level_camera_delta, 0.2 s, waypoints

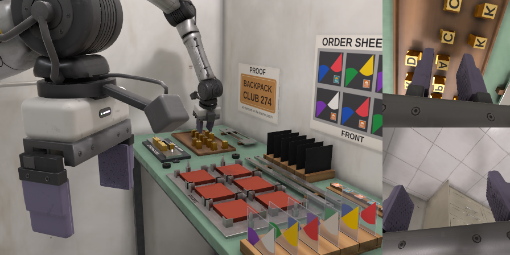R -105 156 338, 0 100 0, -35 0 -94, 94. L 47 373 1434, -13 94 32, 93 0 37, 32. Base. Camera 1326, 0 25 97, 100 2 0

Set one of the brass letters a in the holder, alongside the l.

R500500500 L499512499 B500500500
